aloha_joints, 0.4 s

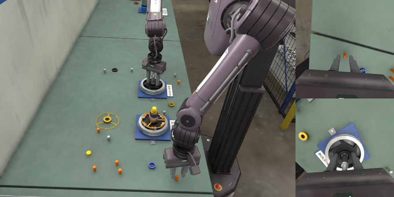R joints 93 13 -120 108 -61 -6 -64, 357 -24 55, 0 0 -100, 91 -40 0, 40. L joints -25 119 -39 112 -21 5 33, 256 506 37, 0 0 -100, 98 21 0, 27. Torso joints 772. Base. Camera 377 1003 762, 0 -78 -62, -100 -4 5
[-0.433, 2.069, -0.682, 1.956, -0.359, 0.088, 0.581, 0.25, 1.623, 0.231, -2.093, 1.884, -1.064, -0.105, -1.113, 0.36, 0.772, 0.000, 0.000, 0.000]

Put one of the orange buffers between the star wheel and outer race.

[-0.452, 2.044, -0.660, 1.938, -0.371, 0.080, 0.572, 0.25, 1.618, 0.226, -2.096, 1.875, -1.065, -0.103, -1.117, 0.27, 0.772, 0.000, 0.000, 0.000]
